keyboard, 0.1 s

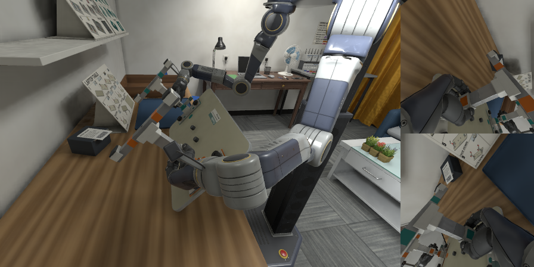R -106 293 800, 13 2 -99, -56 83 -6, 29, tips 12 25 124, 21 68 126, 4 71 126, -12 66 122, -27 65 109. L -39 291 387, -18 5 98, 54 -83 14, 29, tips 12 -25 124, 21 -68 126, 4 -71 125, -13 -67 122, -28 -65 109. Base. Camera 1298, 3 51 86, 100 -5 0

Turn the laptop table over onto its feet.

R> a1 f1 i1 l4 x15 L> a1 f1 i1 l4 x15
